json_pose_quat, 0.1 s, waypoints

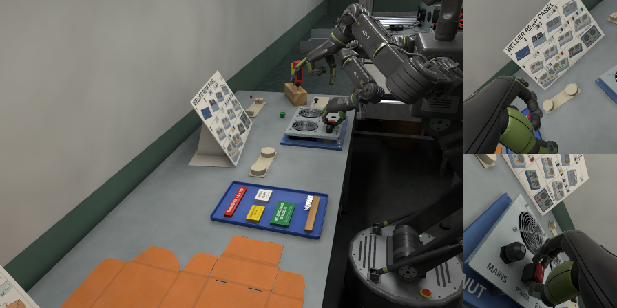R 377 14 77, 22 -41 -88, 97 3 23, 27, tips 16 26 124, 24 69 126, 6 67 125, -10 43 56, -22 42 51. L 403 267 329, -1 -1 -100, -100 1 1, 61, tips 14 -6 125, 19 -31 88, 4 -132 119, -9 -33 67, -19 -34 62. Base. Camera 239 1443 690, 34 -81 -47, -93 -35 -7
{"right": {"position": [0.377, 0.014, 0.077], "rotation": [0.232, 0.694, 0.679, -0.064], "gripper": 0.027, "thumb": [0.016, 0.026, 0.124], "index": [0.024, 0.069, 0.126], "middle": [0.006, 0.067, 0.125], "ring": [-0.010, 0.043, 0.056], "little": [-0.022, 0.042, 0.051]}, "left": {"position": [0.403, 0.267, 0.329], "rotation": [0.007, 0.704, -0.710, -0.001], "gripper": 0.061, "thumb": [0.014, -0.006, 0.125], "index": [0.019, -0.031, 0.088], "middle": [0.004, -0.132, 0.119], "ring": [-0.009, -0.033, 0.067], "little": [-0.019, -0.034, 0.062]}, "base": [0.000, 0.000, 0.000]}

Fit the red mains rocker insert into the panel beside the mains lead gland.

{"right": {"position": [0.377, 0.014, 0.076], "rotation": [0.230, 0.693, 0.680, -0.064], "gripper": 0.012, "thumb": [0.018, 0.041, 0.120], "index": [0.023, 0.061, 0.124], "middle": [0.006, 0.061, 0.123], "ring": [-0.010, 0.042, 0.056], "little": [-0.021, 0.041, 0.051]}, "left": {"position": [0.404, 0.266, 0.329], "rotation": [0.008, 0.704, -0.710, -0.003], "ring": [-0.010, -0.033, 0.067], "little": [-0.018, -0.034, 0.062]}}
